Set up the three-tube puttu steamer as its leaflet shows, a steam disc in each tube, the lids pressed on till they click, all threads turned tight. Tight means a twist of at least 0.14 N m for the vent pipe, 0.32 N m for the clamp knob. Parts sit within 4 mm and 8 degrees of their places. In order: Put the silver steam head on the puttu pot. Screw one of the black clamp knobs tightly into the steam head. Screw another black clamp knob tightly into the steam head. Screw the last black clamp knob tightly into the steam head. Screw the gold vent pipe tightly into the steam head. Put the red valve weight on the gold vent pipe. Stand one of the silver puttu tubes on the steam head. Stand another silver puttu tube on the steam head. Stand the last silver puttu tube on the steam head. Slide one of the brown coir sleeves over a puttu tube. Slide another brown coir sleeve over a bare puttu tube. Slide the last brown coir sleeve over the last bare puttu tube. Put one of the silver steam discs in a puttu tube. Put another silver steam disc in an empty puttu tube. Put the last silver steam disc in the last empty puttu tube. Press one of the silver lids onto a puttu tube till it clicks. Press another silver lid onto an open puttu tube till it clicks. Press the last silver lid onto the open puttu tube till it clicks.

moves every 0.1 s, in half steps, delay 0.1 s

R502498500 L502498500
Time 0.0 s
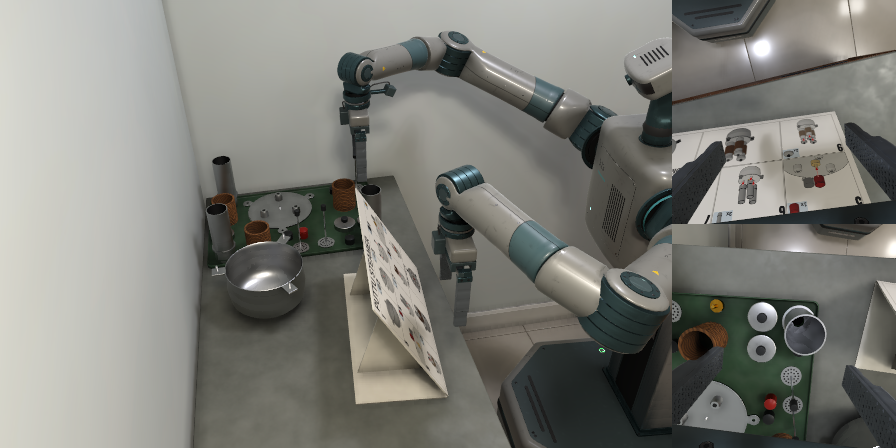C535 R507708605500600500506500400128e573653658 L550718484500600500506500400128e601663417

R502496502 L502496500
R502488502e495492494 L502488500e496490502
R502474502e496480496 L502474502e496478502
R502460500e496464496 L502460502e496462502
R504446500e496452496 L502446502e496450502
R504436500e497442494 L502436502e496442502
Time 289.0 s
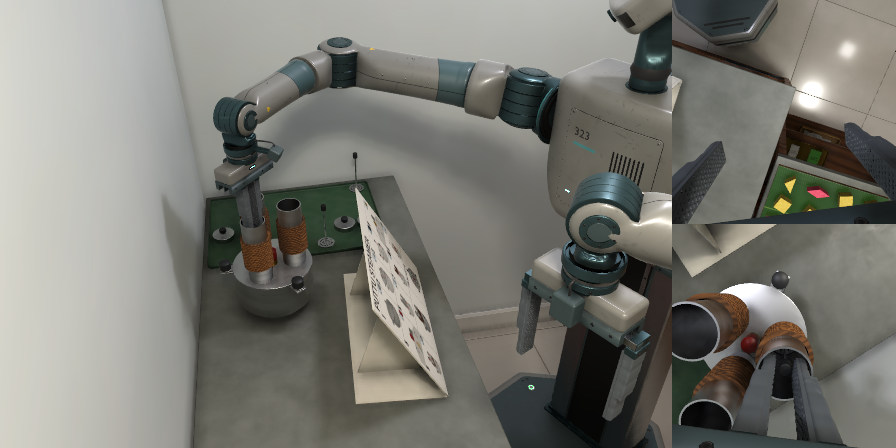C535 R446699529500600500443500418019e499632597 L571666387500600500558500418128e650610357

R504496499
R504482499
R504458499
R510430512
R521408533
R537414566
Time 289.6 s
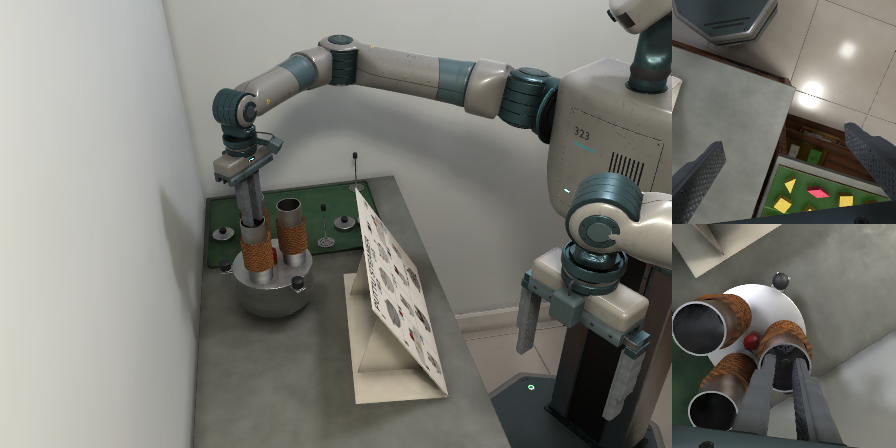C535 R447693529500600500443500418019e499630597 L571666387500600500558500418128e650610357

R553444597
R564486619502500499511
R569518627
R569540627
R570550625
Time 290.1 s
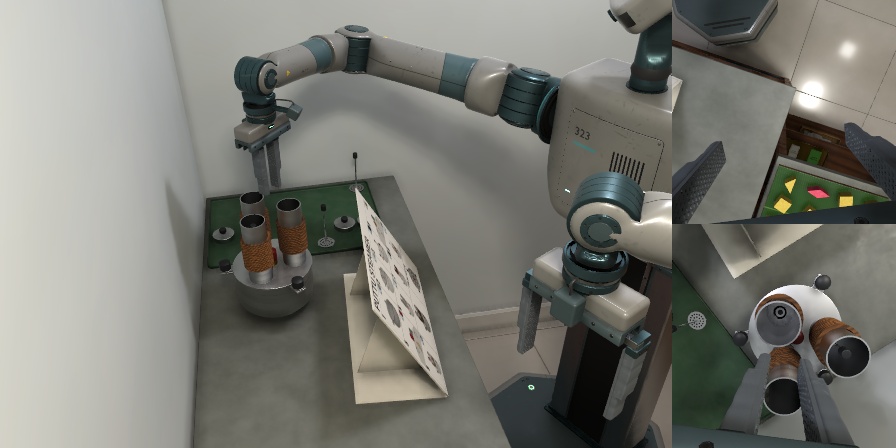C535 R457686549499600500443499418030e507630614 L571666387500600500558500418128e650610357

R569556623
R569556621
R569560621
R566566620
R562574615
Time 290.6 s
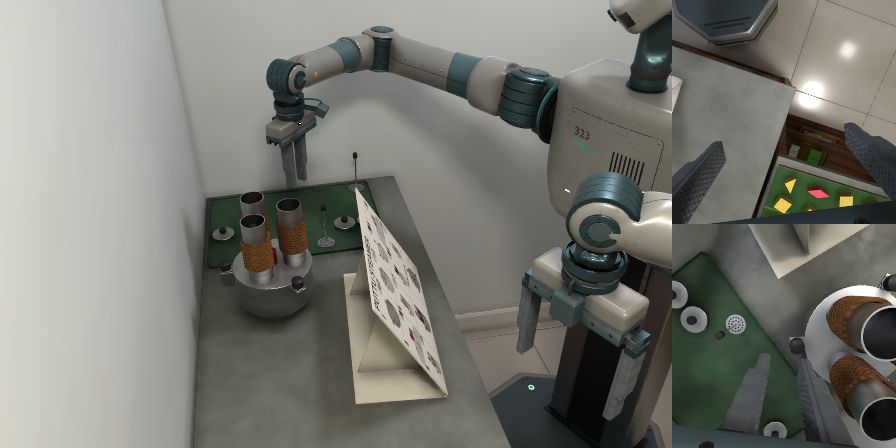C535 R470698573500600500443500418030e524639635 L571666387500600500558500418128e650610357

R560584607e594534567 Le496500501
R554594594
R545604578
R532602557
R521586533
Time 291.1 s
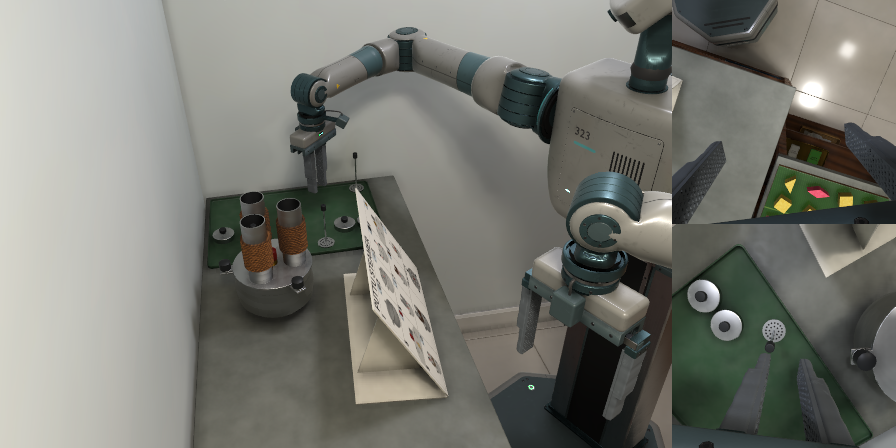C535 R480716593500600500443500418030e542645648 L571666388500600500558500418128e650610357

R512558517
R506532506
hold
R504502501
hold
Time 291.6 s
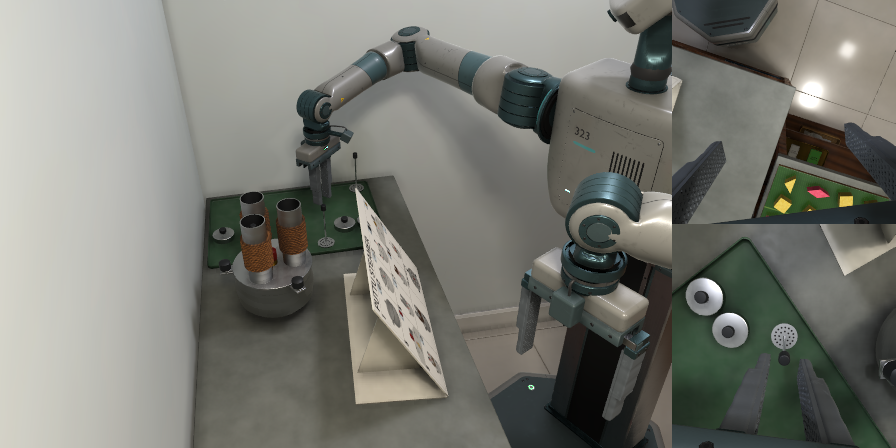C535 R481726596500600500443500418030e546645650 L571666387500600500558500418128e649610357

hold
R501510498
R503524497
R503532497
R504530499
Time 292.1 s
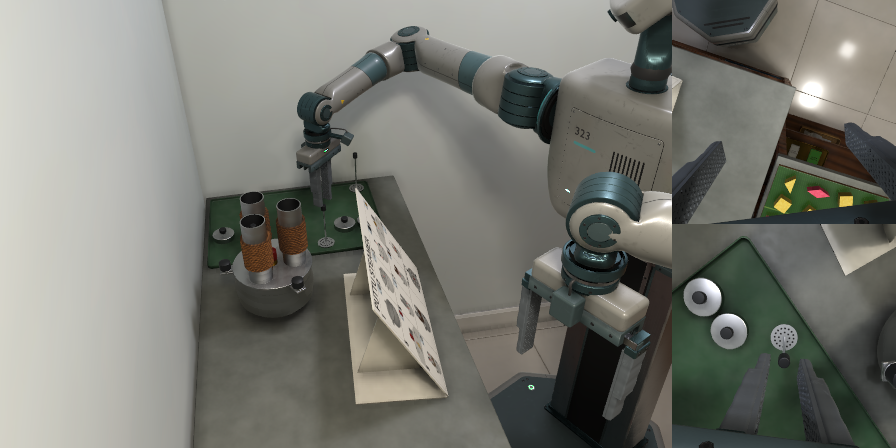C535 R482728596500600500443500418030e545645650 L571666387500600500558500418128e649610357

R504520499
hold
hold
hold
hold
R502496499498500501470
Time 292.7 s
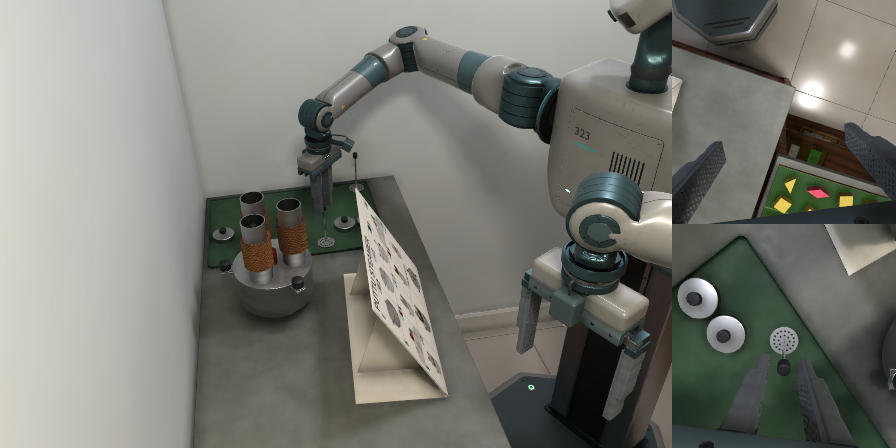C535 R482732595500600500443500418030e545645650 L571666387500600500558500418128e649610357

hold
hold
hold
R502484499
R502460499e502506499
